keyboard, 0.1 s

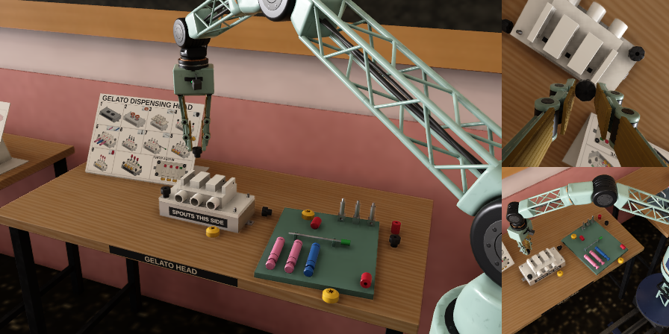R -159 545 1444, 2 100 -2, -100 2 -8, 29. Base. Camera 765, 1 40 92, 100 -2 0

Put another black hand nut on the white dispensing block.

> a13 f12 w6 q1 x9
